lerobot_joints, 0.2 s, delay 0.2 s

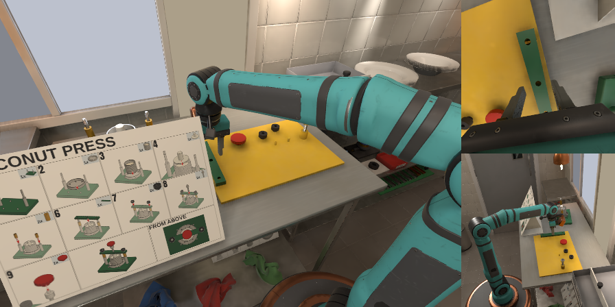R joints -25 -5 106 0 78 27, 557 227 53, 0 0 -100, 4 100 0, 52. Base. Camera 4 398 533, 70 -30 -64, -39 -92 1
{"j1.pos": -24.6, "j2.pos": -4.6, "j3.pos": 106.4, "j4.pos": -0.1, "j5.pos": 78.1, "j6.pos": 27.2, "grip.pos": 47, "forward.pos": 0.0, "left.pos": 0.0, "turn_left.pos": 0.0}

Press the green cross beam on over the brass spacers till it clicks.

{"j1.pos": -24.7, "j2.pos": -4.3, "j3.pos": 108.8, "j4.pos": -0.2, "j5.pos": 75.2, "j6.pos": 27.2, "grip.pos": 47, "forward.pos": 0.0, "left.pos": -0.1, "turn_left.pos": 0.0}
